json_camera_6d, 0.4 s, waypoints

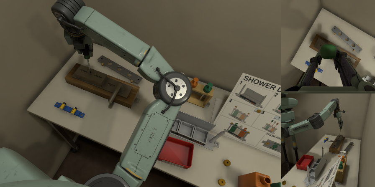R -225 -176 736, -12 23 97, 99 -7 14, 31. Base. Camera 797, 7 -52 -85
{"arm": {"position": [-0.225, -0.176, 0.736], "rotation": [-0.103, -0.971, 0.217, 0.988, -0.074, 0.138], "gripper": 0.031}, "base": [0.000, 0.000, 0.000]}

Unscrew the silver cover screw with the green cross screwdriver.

{"arm": {"position": [-0.226, -0.175, 0.742], "rotation": [-0.132, -0.857, 0.498, 0.989, -0.076, 0.130], "gripper": 0.027}, "base": [0.000, 0.000, 0.000]}
